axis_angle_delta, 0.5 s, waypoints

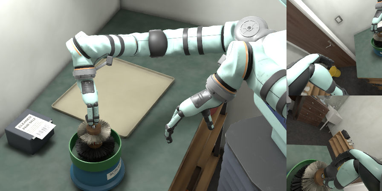R 563 -187 245, 0 2 -100, 14 99 2, 35, tips 13 15 104, 18 62 106, 3 63 106. L 407 136 445, 0 0 -100, -100 0 0, 81, tips 13 10 103, 18 -89 104, 3 -90 105. Base. Camera 721 784 1147, -23 -73 -64, -95 30 0

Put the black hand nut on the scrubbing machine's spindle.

right position: -0.1 -0.1 -0.6; rotation: 0.40 -0.92 -0.03 0.6; gripper: 2.0; thumb: 0.1 2.4 -0.6; index: -0.1 -1.4 -0.4; middle: 0.0 -1.0 -0.3
left position: 0.0 0.0 0.0
base: 0.0 0.0 0.0
